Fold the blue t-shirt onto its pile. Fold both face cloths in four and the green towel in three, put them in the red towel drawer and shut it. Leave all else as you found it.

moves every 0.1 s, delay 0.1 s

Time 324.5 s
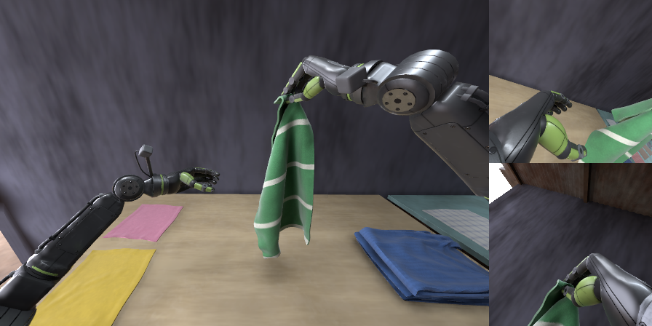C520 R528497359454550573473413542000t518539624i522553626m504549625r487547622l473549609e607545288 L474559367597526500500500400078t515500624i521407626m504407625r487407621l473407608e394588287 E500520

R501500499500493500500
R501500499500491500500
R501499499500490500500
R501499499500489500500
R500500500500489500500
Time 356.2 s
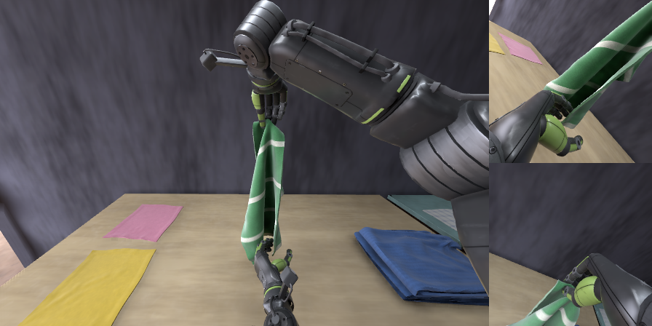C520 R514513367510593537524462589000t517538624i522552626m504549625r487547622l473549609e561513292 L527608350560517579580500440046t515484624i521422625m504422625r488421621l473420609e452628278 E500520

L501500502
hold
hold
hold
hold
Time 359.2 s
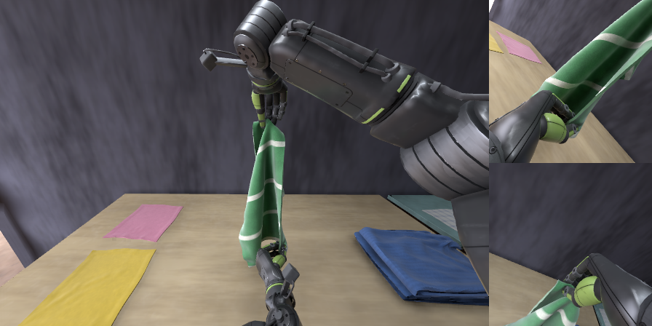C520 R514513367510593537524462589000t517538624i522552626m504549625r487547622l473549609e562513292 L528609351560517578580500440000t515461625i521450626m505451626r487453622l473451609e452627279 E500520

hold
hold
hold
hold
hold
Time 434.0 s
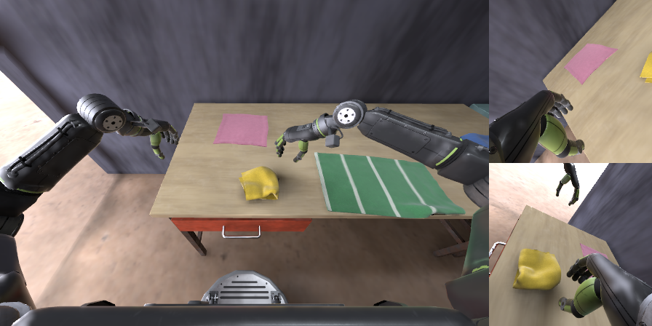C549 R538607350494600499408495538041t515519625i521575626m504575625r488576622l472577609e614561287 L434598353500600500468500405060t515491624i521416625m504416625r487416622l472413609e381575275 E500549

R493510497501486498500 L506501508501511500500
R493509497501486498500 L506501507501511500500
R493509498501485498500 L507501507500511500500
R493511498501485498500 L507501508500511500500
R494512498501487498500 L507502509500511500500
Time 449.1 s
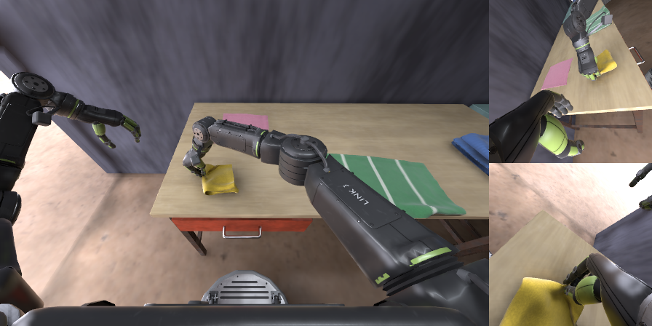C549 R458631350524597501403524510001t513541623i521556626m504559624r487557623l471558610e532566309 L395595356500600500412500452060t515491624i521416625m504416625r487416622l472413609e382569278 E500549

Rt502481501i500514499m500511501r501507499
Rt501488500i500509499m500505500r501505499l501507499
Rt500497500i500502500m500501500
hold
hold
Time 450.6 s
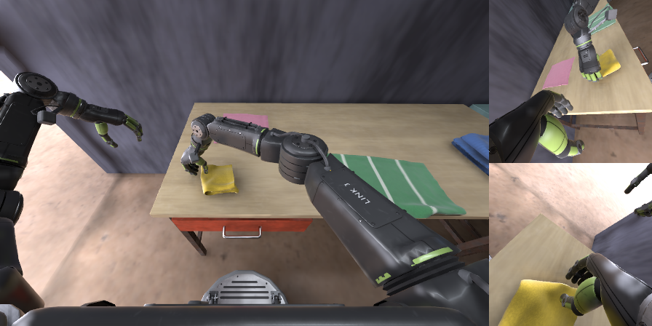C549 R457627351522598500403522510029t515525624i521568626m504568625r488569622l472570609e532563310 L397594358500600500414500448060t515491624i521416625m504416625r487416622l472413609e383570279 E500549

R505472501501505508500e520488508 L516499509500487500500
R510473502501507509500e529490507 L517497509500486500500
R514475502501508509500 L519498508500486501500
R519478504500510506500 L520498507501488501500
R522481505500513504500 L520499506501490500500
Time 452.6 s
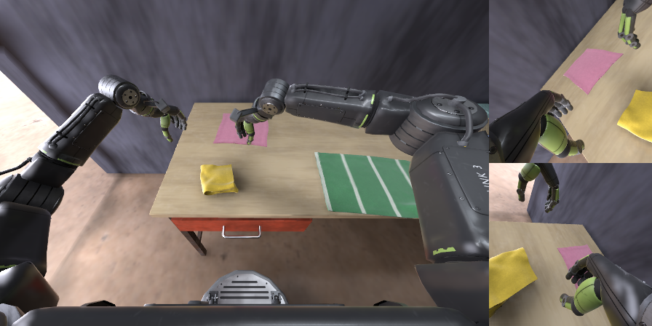C549 R506598367499600500453500588029t515525624i521568626m504568625r488569622l472570609e585543308 L439596371500600500469500405060t515491624i521416625m504416625r487416622l472413609e392574289 E500549

R521497506500510499500 L515501501500495501500
R517497504500508500500 L512500500500497500500
R512497503501506500500 L509499500501498500500
R506498501
R502499499
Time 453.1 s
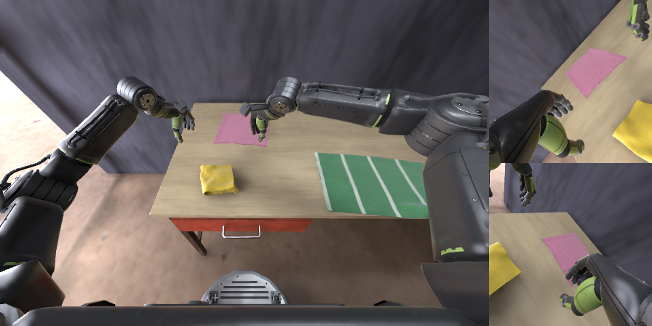C549 R514597370500600501465499594029t515525624i521568626m504568625r488569622l472570609e588543306 L444597372500600500474500403060t515491624i521416625m504416625r487416622l472413609e395575291 E500549

hold
hold
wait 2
B503500500
B512500500
B523500500
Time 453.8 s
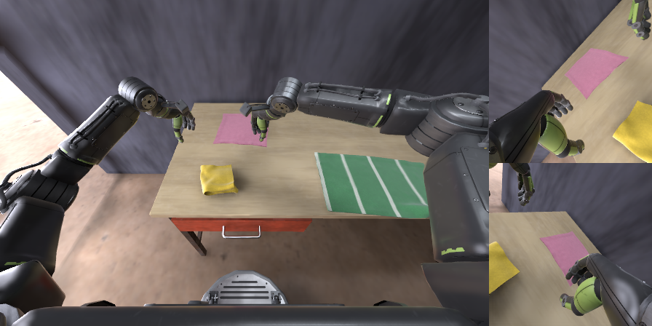C549 R514597370500600501465499594029t515525624i521568626m504568625r488569622l472570609e588543308 L444597372500600500474500403060t515491624i521416625m504416625r487416622l472413609e395575293 E500549

L501502503499500500500 B534500500
B542500500
B546501500
B545501500
B540500500
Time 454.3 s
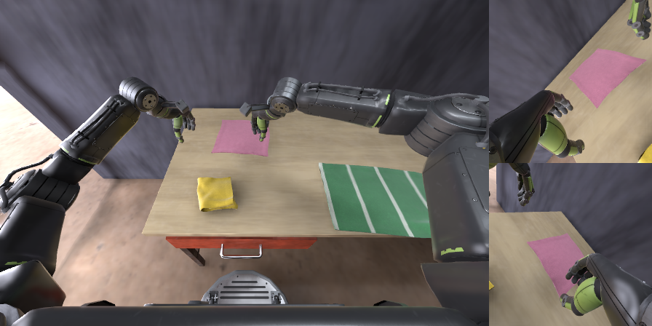C549 R514598370500600500465500594029t515525624i521568626m504568625r488569622l472570609e587543308 L444598372500600499474499403060t515491624i521416625m504416625r487416622l472413609e395575293 E500549

B532500501
L501496495 B521500501
B510500500
hold
hold
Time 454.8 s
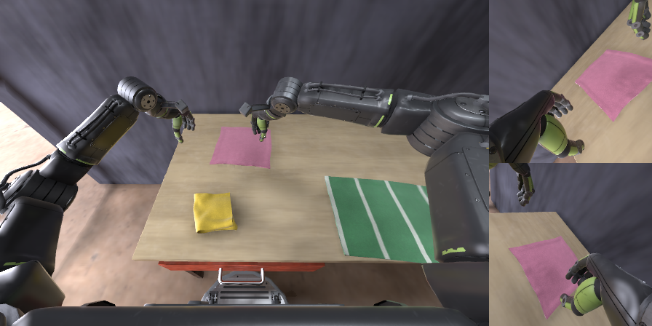C549 R514597368500600501465500594029t515525624i521568626m504568625r488569622l472570609e588542305 L444597371500600500474500403060t515491624i521416625m504416625r487416622l472413609e395575290 E500549

hold
hold
hold
hold
hold
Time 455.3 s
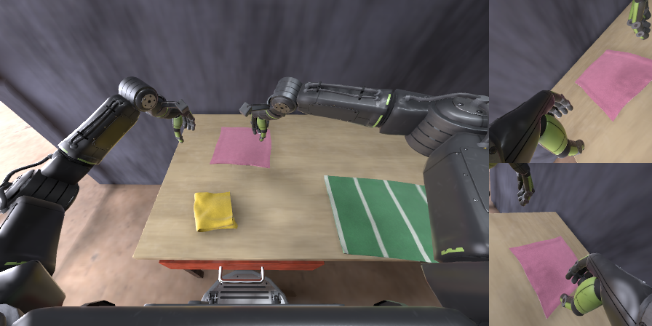C549 R514597370500600500465500594029t515525624i521568626m504568625r488569622l472570609e588543306 L444597372500600499474499403060t515491624i521416625m504416625r487416622l472413609e395575291 E500549

hold
hold
R502501502500501500500t500496500i500505500m500505500r500504500l500505500 L504501502
R504503506500503500500t500484500i500516500m500516500r500515500l500517500 L507503506500499500500
R506506509500505500500 L511505509500498500500
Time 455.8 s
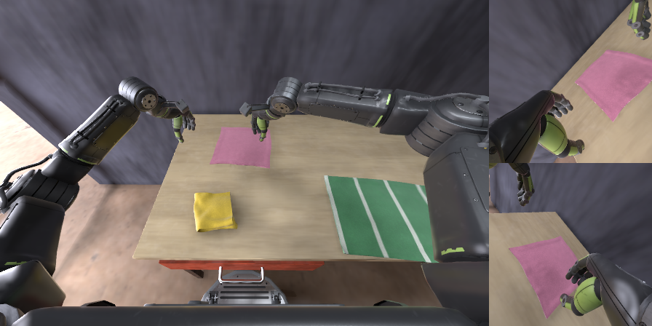C549 R514598370500600501466500594034t515523624i521571626m504571625r488572622l472574609e587543307 L445598373500600500474500403060t515491624i521416625m504416625r487416622l472413609e397576293 E500549

R507507512500507500500r500510499 L514507512500497500500
R508509515500508500500 L517509515500496500500
R510510518500509500500 L519510517501495500500
R511511519500510500500 L520510518501495500500
R510510519501510500500 L520511518500496500500
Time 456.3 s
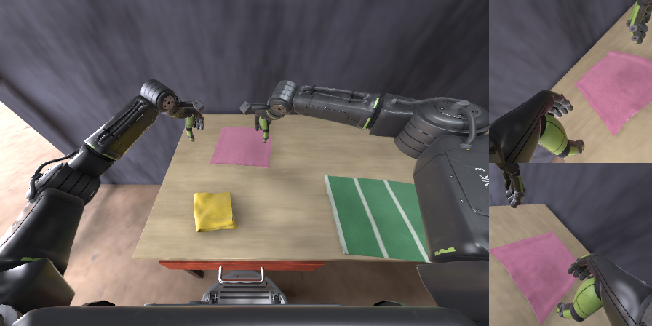C549 R519603380500600500482500598060t515509624i521584626m504584625r488585621l472587609e583547308 L454603382500600500482500402060t515491624i521416625m504416625r487416622l472413609e407577299 E500549

R509511518501509500500 L520511518500496500500
R509511518500509500500 L519512518501496501500
R508513517500509500500 L518513517501496501500
R506515516501508500500e484507505 L517515517501496500500
R504517515501506500500 L515517516
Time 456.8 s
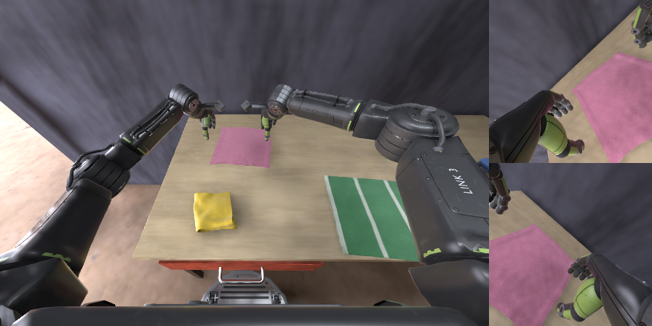C549 R523610389500600499498501600060t515509624i521584626m504584625r488585621l472587609e576551311 L463610392500600499489499401060t515491624i521416625m504416625r487416622l472413609e421578305 E500549

R503518514501504500500 L513519514501499500500
R502520513500504500500 L512521514501499500500
R501521512500503500500 L512522513500499500500
R501523509501503500500 L510523511500499500500
R501523507 L508522509
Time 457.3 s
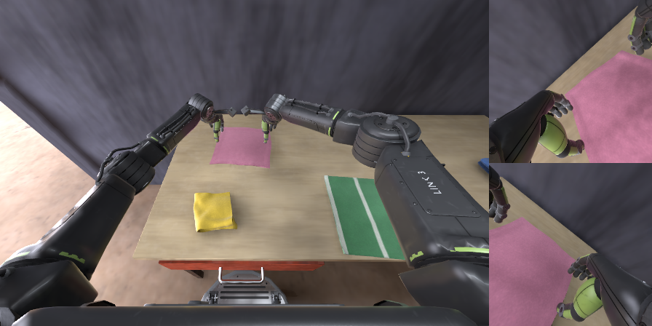C549 R525622397500600499506501600060t515509624i521584626m504584625r488585621l472587609e568559312 L470622401500600499491499400060t515491624i521416625m504416625r487416622l472413609e435578308 E500549

R500521505501501500500 L506520506
R499518503 L504517503501499500500
R499515501 L502513500
R499510500 L501509499
R500504499 L501504499
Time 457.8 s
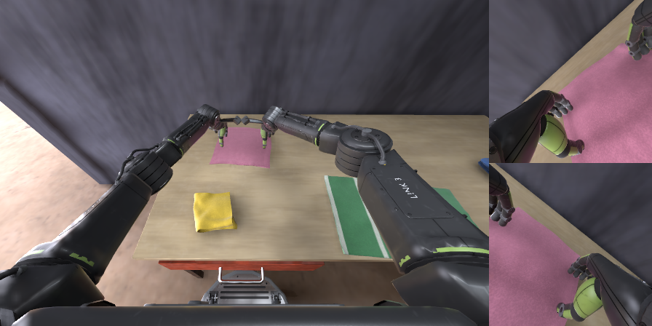C549 R524633400500600500507500600060t515509624i521584626m504584625r488585621l472587609e563565312 L472632404500600500493500400060t515491624i521416625m504416625r487416622l472413609e442579308 E500549

hold
R500499498
hold
hold
L499499498
L498499498
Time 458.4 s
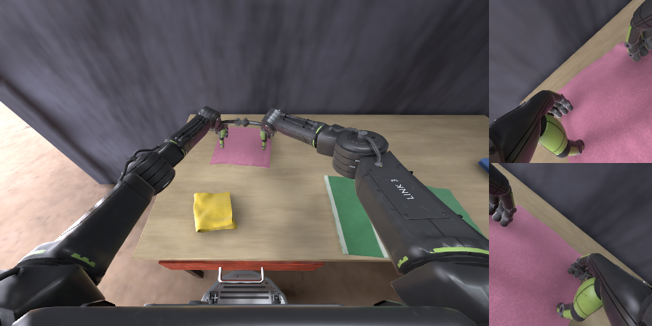C549 R524634400500600500507500600060t515509624i521584626m504584625r488585621l472587609e563566312 L473633404500600500493500400060t515491624i521416625m504416625r487416622l472413609e443579309 E500549

R499498498 L498499497
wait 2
L500498498
hold
R500500499 L500499498
R500501499 L500501498
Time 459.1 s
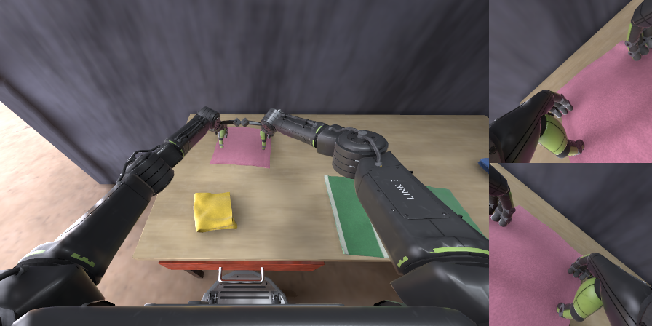C549 R524634400500600500507500600060t515509624i521584626m504584625r488585621l472587609e562566312 L472633404500600500493500400060t515491624i521416625m504416625r487416622l472413609e442580308 E500549

R500503498 L500502498
R500503498 L500503498
R500503498 L500503498
R500503498 L500503498
R500503499 L499503498
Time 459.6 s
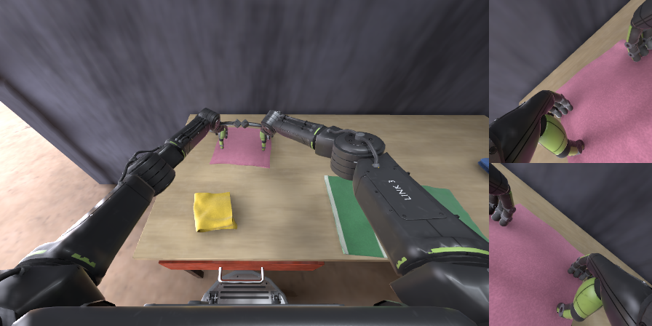C549 R524636400500600500507500600061t515509624i521584626m504585625r488585621l472587609e561567312 L472634405500600501493501400060t515491624i521416625m504416625r487416622l472413609e443580309 E500549

R500503499 L499503498
R501504499 L499504498
hold
R501504498
Lm501499501
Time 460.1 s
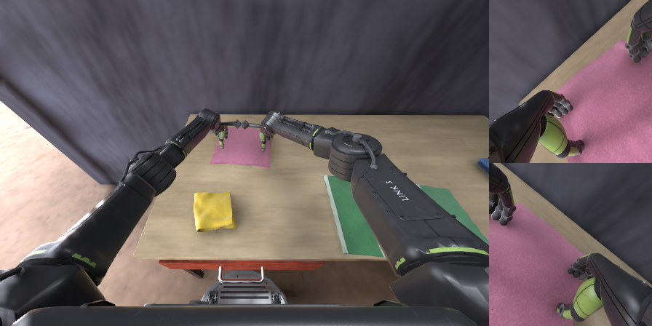C549 R524636401500600501507499600061t515509624i521584625m504584625r488585621l472587609e561568313 L472634405501600501493501400060t515491624i521416625m504416625r487416622l472413609e443580309 E500549

Rm501501501 Lm501498501
Rt500501501 L500504497
Lt500499500i500499500
hold
R500505498t500501500i500501500 Lt501499500
Rt500503500i500495500m500495500r500495500l500494500 Lt500495500i500505500m500505500r500505500l500505500
hold
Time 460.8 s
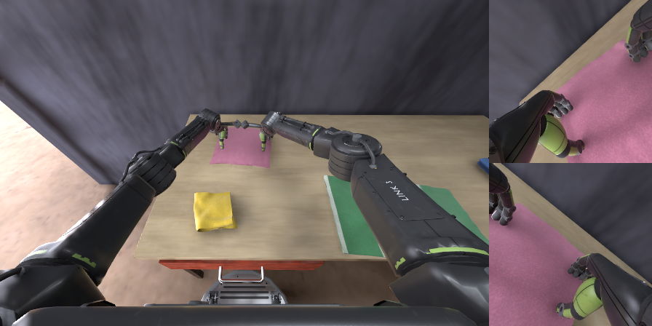C549 R524636401500600500507500600060t515509625i521584625m504584625r488584621l472586609e561568313 L472634405500600501493501400059t515491624i521416625m504416625r487417622l472415609e443580309 E500549

R501504498t500504500m500495500r500495500l500495500 Lt500495500i500505500r500505500l500505500
R501504498i500495500m500495500r500495500l500494500 Lt500495500i500505500m500505500r500505500l500505500
Ri500495500m500495500r500495500l500494500 Li500505500m500505500r500505500l500505500
Ri500495500m500495500r500495500l500494500 Lt500496500i500505500m500505500r500506500l500505500
Rt500504500i500495500m500495500r500495500l500494500 Lt501495500i500505500m500505500r500506500l500505500
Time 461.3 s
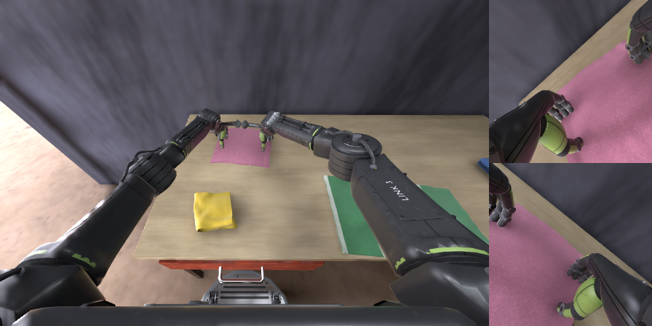C549 R524636401500600500507500600052t515510625i521577626m504577625r488575621l472575609e561568313 L472634405501600501493501400048t514486624i521422625m504423625r487425622l472423609e443580309 E500549

R501505498t500505500i500495500m500495500r500495500l501494500 Li500505500m500505500r500506500l500505500
Ri500494500m500495500r500495500l501494500 L498505498t500495500i500505500m500505500r500506500l500505500
Rt501505500i500494500m500495500r500496500l500495500 Lt500495500i500505500m500505500r500506500l500505500
Rt501506500i500494500m500495500r500495500l500495500 Lt500495500i500505500m500504500r500506500l500505500
Rt501506500i500494500m500495500r500496500l500495500 L499505497t500494500i500505500m500504500r500506500l500505500
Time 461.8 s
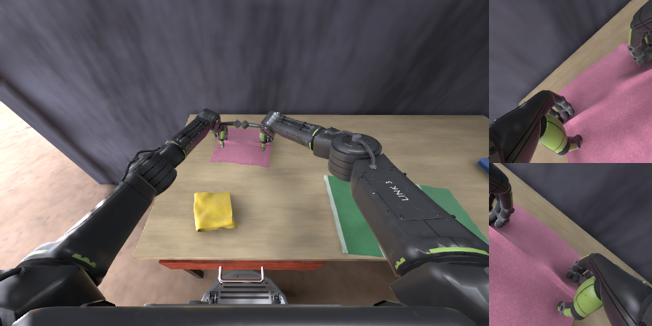C549 R524636401500600501507499600041t515513625i521570626m504569625r488567621l472566609e561568313 L472634405501600501493501400037t515481625i521428625m504430625r487436622l472432609e444580309 E500549

Rt500507500i500494500m500495500r500496500l500495500 Lt500494500i500505500m500504500r500506500l500505500
Rt500508499i500493499m500495500r500496500l500495500 Lt500494500i500505500m500504500r500506500l500505500
R501504498i500493499m500495500r500496500l500495500 Lt500493500i500505500m500504501r500506499l500505500
Rt500508500i500494500m500495500r500496500l500495500 Lt500493500i500505500m500504501r500506499l500505500
R501504498i500496500m500496500r500495500l500495500 Lt500493500i500506500m500505500r500506500l501506500
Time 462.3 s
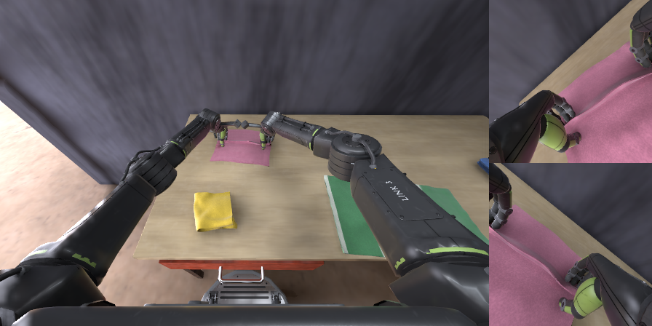C549 R524636401500600501507499600026t515520624i521561626m504561625r488561621l472558609e561568313 L472634405501600501493501400024t514474625i521434626m504436626r487445621l472440609e444580309 E500549

R501505498t500506500i500495500m500496500l500495500 L499504497t501492500i500506500m500506500r500505500l501506500
Rt500508500i500494500m500496500r500495500l500495500 Lt501492500i500506500m500506500r500505500l500506500
Rt500508500i500494500m500496501r500495500l500495500 L498505497t501492499i500506500m500505500r500505500l500505500
R501505498t501508500i500494500m500496501r500495500l501495500 Lt500491499i500506500m500506500l500505500
Rt501509499i500493499m500495500r500495500 Lt500491499i500507499m500506499l500504500
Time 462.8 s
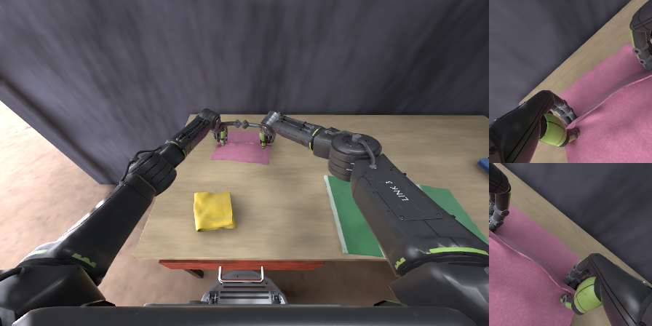C549 R524636401500600501507499600015t515525625i521555626m504556626r488554622l472550609e561568313 L472634405501600501493501400010t515467625i521441626m504442626r487452622l472448609e443580309 E500549

R501505498t500510499i500493498m500494499r500495500 Lt500497499i500508499m500506499
Rt500504499i500493498m500494499r500495500 Li500508499m500506499
R501504498i499498499m500494499r500496500 Li500503499m500506500
Rm500494499 Lm500506500
Rt501517496i499494498m500497498 L499505497t500495499i500502499m500502499
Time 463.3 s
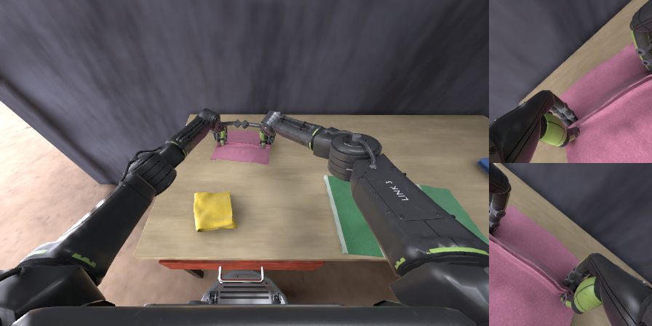C549 R524636401500600500507500600011t514526625i521552626m504551626r487547622l473549609e560568313 L472634405501600501493501400006t515468625i521445626m504449626r487453622l472451609e443580309 E500549

R501505497t503530491i499487495m500495496 Lt501484495i499510497m500503497
Rt505540484i498481491m501492494 Lt503471489i498516494m500506495
Lt504463483i498521491m501510495
Rm501490495
Ri497480491
R501504499t503533485m500489495 Lt505465483i499520491
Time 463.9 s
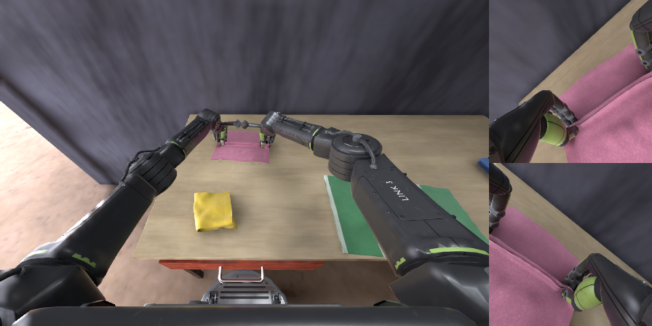C549 R524636401500600501507499600003t516534624i522552626m505552626r487547622l473549609e561568313 L472634405501600501493501400002t515465625i521448626m505448626r487453622l472451609e444580309 E500549

Ri497479491 Lm500511495
Rt503534484i497479490
R501505498i497478490m499489494 L498505498t505464483i499520491
Rt503535484 Li499521491
Rm500488494
R502504498 Lm501511494
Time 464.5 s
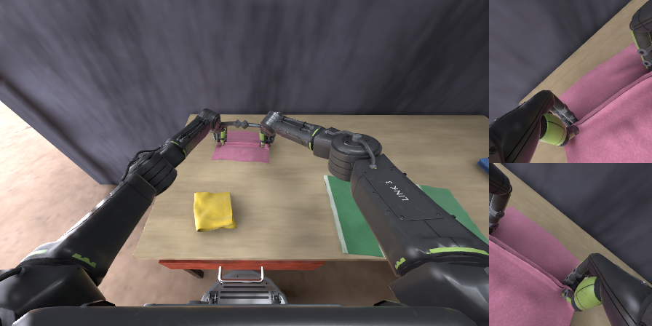C549 R524636401500600501507499600003t515533624i521551626m502551626r487547622l473549609e561568313 L472634405501600501493501400001t514466625i520449626m504449626r487453622l472451609e444580309 E500549

Rt504536484 Lt505462482i499520490m501511494
R502505498i497478490
hold
Rm504488494
Rt504537483
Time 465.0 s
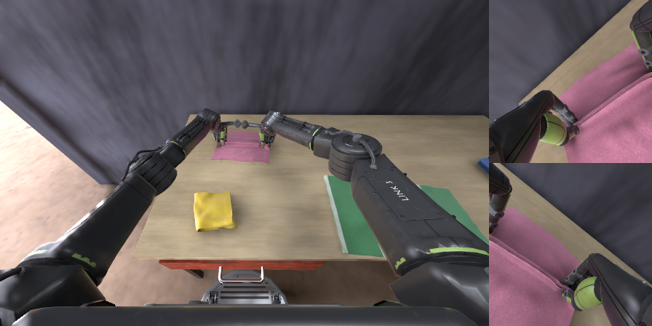C549 R524636401500600501507499600002t516534624i522551626m502550626r487547622l473549609e561568313 L472634405501600501493501400001t515465625i520448626m507449626r487453622l472451609e444580309 E500549

hold
hold
R501504498
hold
hold
R502505498 L499504497
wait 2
R502501498 L499501498
R502497498 L498497497
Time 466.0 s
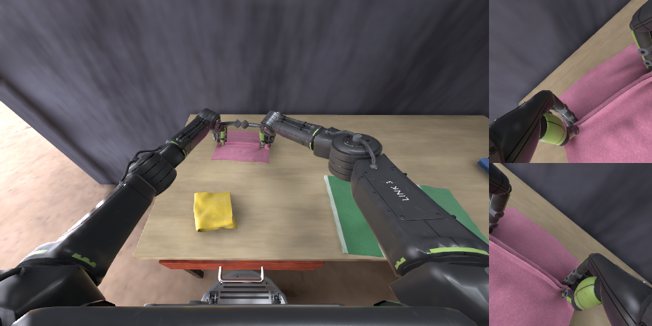C549 R524636401500600501507499600002t516534624i522551626m502550626r487547622l473549609e561568313 L472634405501600501493501400001t515465625i520448626m507449626r487453622l472451609e444580309 E500549

R502491498499501500500i496478489 L498491497
R502484497 L499485497500501501500
R502478496 L499479497
R502476496i496477489 L499476497
R503475497 L499476496
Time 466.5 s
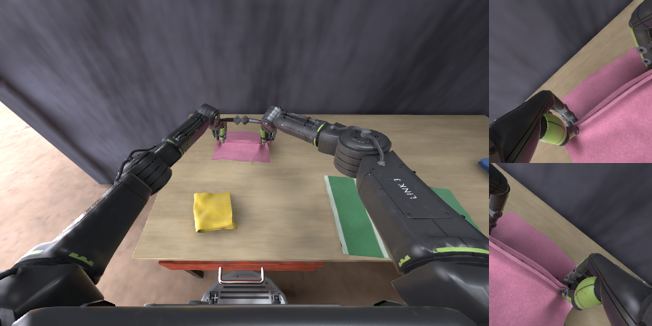C549 R524629399500600500508500600002t516534624i523552626m502550627r487547622l473549609e565563312 L472628403500600500492500400001t515465625i520448626m508449626r487453622l472451609e439578309 E500549

R504476496501501499500 L500476496501500500500
R505476496502500499500 L502476495502499500500
R506477495503499500500e513486499 L502476495503499500500
R507477495504500500500 L503476494504499500500
R508478494504500499500 L504477493504499500500
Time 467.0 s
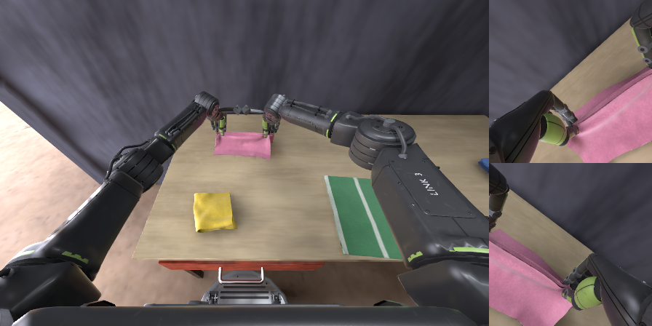C549 R526615398500600505507495600002t515535624i522553626m502550627r487547622l473549609e572555312 L474614401500600505493505400001t515465625i520448626m508449626r487453622l472451609e434577309 E500549

R510480493505499499500 L506480491505499500500
R513483492507499500500 L509483490507499500500
R516488490509499500500 L512487488509499500500
R518490489510498499500 L514490486511498500500e491508495
R516493489510498499500 L513493487510498499500
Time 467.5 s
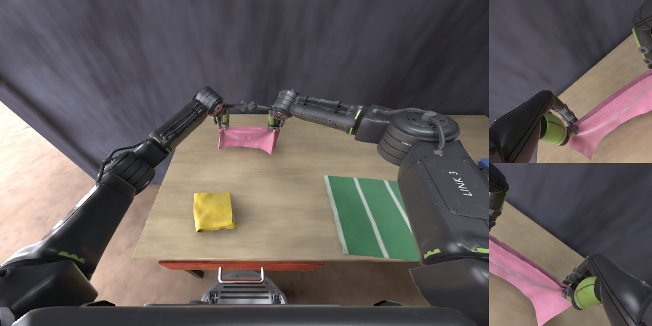C549 R532607394501598519505481598002t515535624i522553626m502551627r487547622l473549609e585552307 L480606396500598519495519402001t515464625i520448626m508448626r487453622l472451609e429580307 E500549

R515495490509499499500 L511494489509498499500
R512497492506499500500 L508496491507499500500m497512494
R509497495504500500500 L505497493505499500500
R505498497503500500500 L502499496
hold
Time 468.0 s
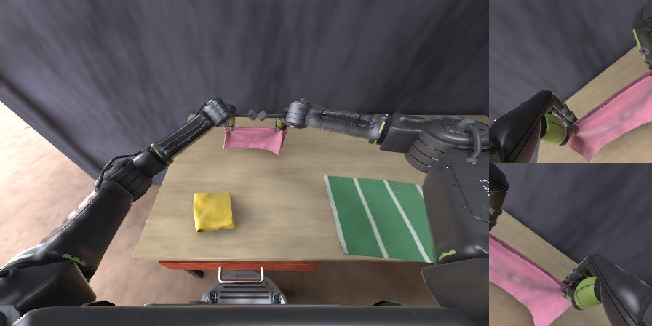C549 R537605391501595530503470595002t515535624i522553627m502551627r487547622l473549609e593553304 L485604393501595530497530405001t515464625i520447626m503449626r487453622l472451609e428583305 E500549

hold
hold
hold
hold
hold
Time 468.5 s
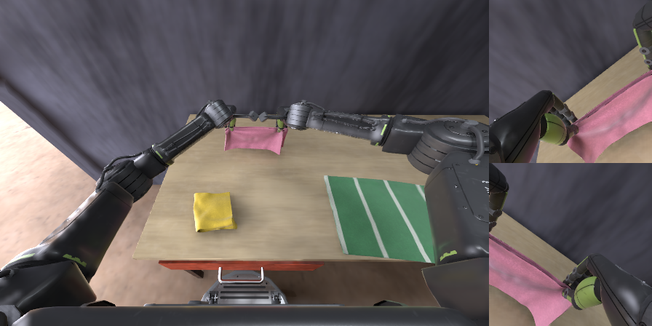C549 R537605391500595530503470595002t515535624i522553627m502551627r487547622l473549609e594553303 L485604393501595530497530405001t515464625i520447626m502449626r487453622l472451609e428583305 E500549

hold
hold
hold
R503501498501500499500 L500500497501500501500
R505502496503500499500 L502502495503499500500
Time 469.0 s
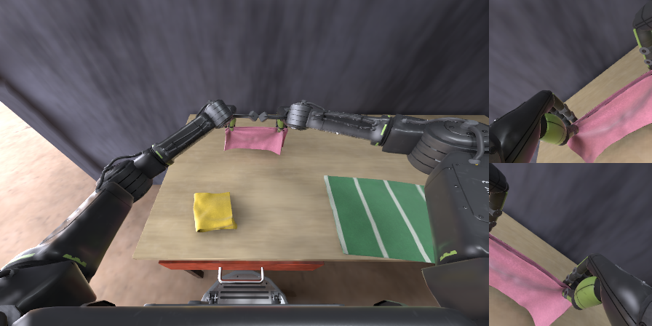C549 R537605391500595531503469595002t515535624i522553627m502551627r487547622l473549609e594553303 L485604393501595530497530405001t515464625i520447626m502449626r487453622l472451609e428584305 E500549

R508504493504500499500 L504504492505499500500
R511506491505499499500e511505493 L507505489506499500500
R512507488507499500500e516508489 L508507486507498500500
R512508486508499500500e518511487 L509508484508497501500
R511510485507499499500e514513489 L507510483507498501500
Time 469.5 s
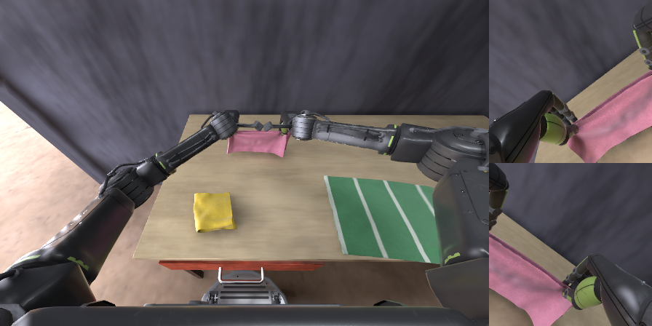C549 R542609386500591541501459591002t515536624i522553627m502551627r487547622l473549609e601557299 L490608387500591542499542409001t515463625i520447626m502449626r487453622l472451609e428590302 E500549

R509510484506499499500e512511490 L505510483505499500500
R506510483 L502510483504499500500
R503512482502500500500 L500512481
R502511482502500500500 L498511481502500500500
R502512482502500500500 L498511482502500500500
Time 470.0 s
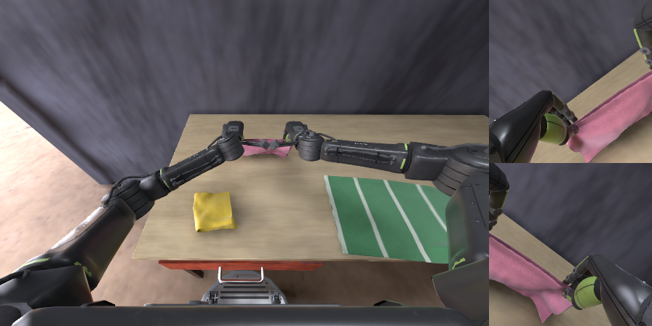C549 R545614379500588547500453588002t515536624i522554627m502551627r487547622l473549609e607562294 L492612379500588547500547412001t515463624i520446626m502448626r487453622l472451609e426597297 E500549

R501512481502501500500 L498511482e494508492
R501511481502501499500 L497511481501499501500e494507492
R501511481 L497511481502499500500e494508491
R501512481 L498512481
R501511481500500500500 L498511482
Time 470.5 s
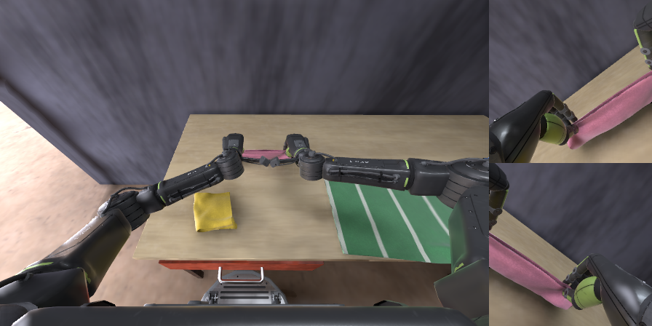C549 R545621368500587550500450587002t515536624i522554627m502551627r487547622l473549609e609567290 L492619368500587550501550413001t515463624i520446626m502448626r487453622l472451609e423602293 E500549

R502511481 L498511481500500501500
R502511482e503506495 L498511481
R501512481e502506496 L497511482
R501512481e503506495 L497511482
R501511481e503506495 L498512481
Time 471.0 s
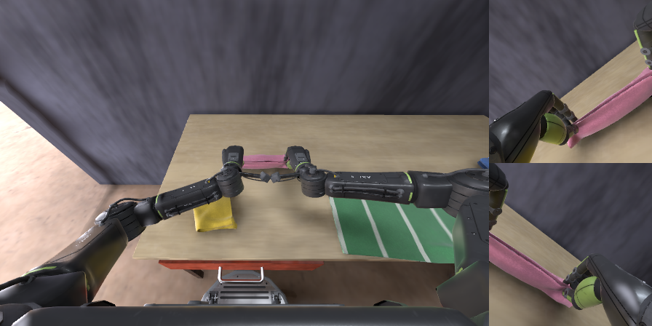C549 R545626359500587550500450587002t515536624i522554627m502551627r487547622l473549609e612570287 L492625359500587550500550413001t515463624i520446626m502448626r487453622l472451609e420606288 E500549

R501511481e503506495 L498511481
R502511482 L498511482
R502510484 L498509484
R501509486 L498508486
R501507489 L497507489
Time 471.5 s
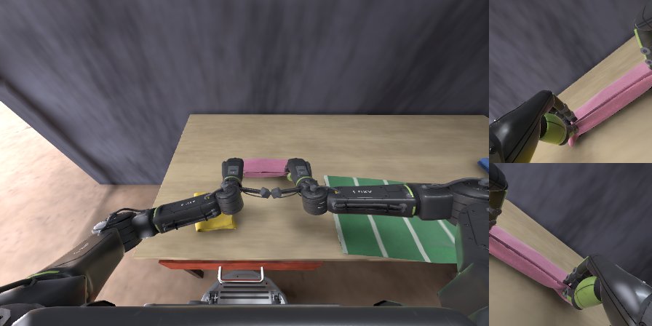C549 R545632350500587550500450587002t515536624i522554627m502551627r487548622l473549609e613574285 L493630350500587550500550413001t515463624i520446626m502448626r487453622l472451609e419610283 E500549

R501505492 L497505493
R501502495 L498502496
L498501498
hold
hold
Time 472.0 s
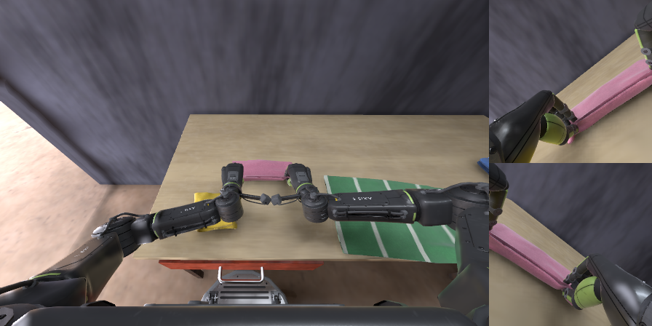C549 R545633348500587550500450587002t515536624i522554627m502552627r487548622l473549609e613575284 L493632347500587550500550413001t515463624i520446626m502448626r487453622l472451609e419611282 E500549

R499499499500500500500 L499499499500500500500
hold
hold
hold
R499499499 L499499499
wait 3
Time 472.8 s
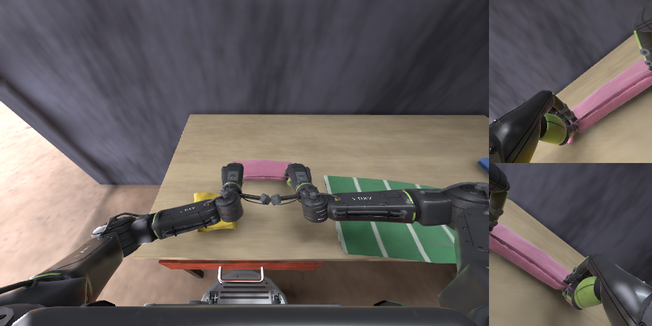C549 R544633347500587550500450587002t515536624i522554627m502552627r487548622l473549609e613575284 L493632347500587550500550413001t515463624i520446626m502448626r487453622l472451609e419611282 E500549

Rt504534484 Lt504465483
Rt503530487i497479491m503490494r500502500l499503500 Lt504470486i499520492m503509495r500498500l500498500
Rt501513495i499494497m502501497r499511501l498510501 Lt502487495i500504498m502498498r499489501l499491501
Rt500495500i499509499m501513500r500514500l499515501 Lt500506500i500495498m501489500r500485500l499484501
Rt499489500i499513499m501514498r500514500l500516500 Lt500511500i500486500m500486499r500485500l500484500
Rt499487501i498513498m501513498r501508499l501509499 Lt499513500i500483500m501487499r501492499l501490499
Rm501506498r500507499l501507499 Li501489499m500493499r500493500l501494499
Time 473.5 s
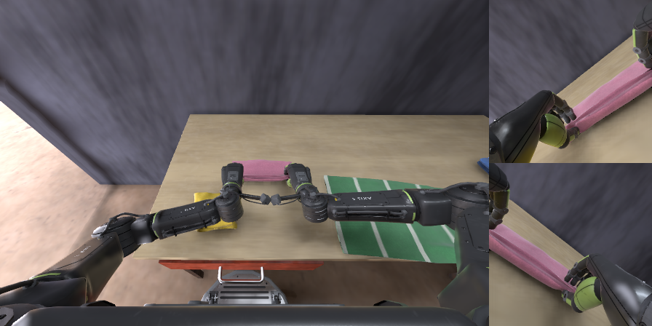C549 R544633347500587550500450587028t515526624i521568625m504569625r487565622l472567609e613575284 L492632347500587550500550413027t515474624i521431626m504432625r487436622l472433610e419611282 E500549

Rt500498500i499502499m500501499 Lt500503500i500498499m500498500
Ri500499500m500499500r500503500 Lt500499500i500502499r500497500
Ri501498500 Li500502500l500499500
Lt500499500
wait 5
L500499500
R499499500
hold
